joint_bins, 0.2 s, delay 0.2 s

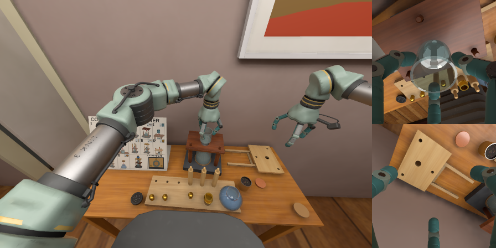R joints 112 57 -109 81 -114 111 76, 527 -429 267, 0 1 -100, -1 100 1, 105, tips 0 -61 146, 53 30 147, -53 30 147. L joints 99 -5 -97 57 -113 108 -62, 561 -79 237, 0 0 -100, 2 -100 0, 51, tips 0 34 146, 30 -17 146, -28 -16 146. Torso joints 358. Base. Camera 113 0 645, 78 3 -62, 4 -100 0

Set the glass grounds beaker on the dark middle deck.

128 128 128 128 128 128 128 189 128 128 128 128 128 128 128 128 128 127 131 129 135 126 125 133 65 128 128 128 128 128 128 128 128 128 128 128 128 128
